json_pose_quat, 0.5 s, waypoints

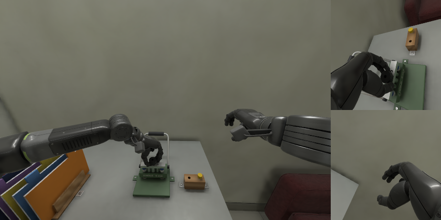R 542 -233 273, 56 -2 -83, 83 -2 56, 42, tips 15 18 124, 24 76 125, 6 75 125, -10 40 66, -21 39 60. L 551 67 112, -1 1 -100, -63 78 1, 30, tips 16 -25 124, 23 -70 125, 5 -70 125, -10 -43 56, -22 -42 51. Base. Camera 187 1 488, 93 2 -36, 2 -100 0
{"right": {"position": [0.542, -0.233, 0.273], "rotation": [0.212, 0.687, 0.666, 0.200], "gripper": 0.042, "thumb": [0.015, 0.018, 0.124], "index": [0.024, 0.076, 0.125], "middle": [0.006, 0.075, 0.125], "ring": [-0.010, 0.040, 0.066], "little": [-0.021, 0.039, 0.060]}, "left": {"position": [0.551, 0.067, 0.112], "rotation": [0.003, 0.332, -0.943, -0.006], "gripper": 0.030, "thumb": [0.016, -0.025, 0.124], "index": [0.023, -0.070, 0.125], "middle": [0.005, -0.070, 0.125], "ring": [-0.010, -0.043, 0.056], "little": [-0.022, -0.042, 0.051]}, "base": [0.000, 0.000, 0.000]}

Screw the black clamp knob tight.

{"right": {"rotation": [0.210, 0.686, 0.667, 0.199], "middle": [0.006, 0.076, 0.125]}, "left": {"position": [0.550, 0.066, 0.114], "rotation": [0.002, 0.713, -0.702, -0.007], "gripper": 0.038, "thumb": [0.015, -0.020, 0.124], "index": [0.023, -0.073, 0.125], "middle": [0.006, -0.074, 0.125], "ring": [-0.010, -0.040, 0.065], "little": [-0.021, -0.040, 0.058]}}
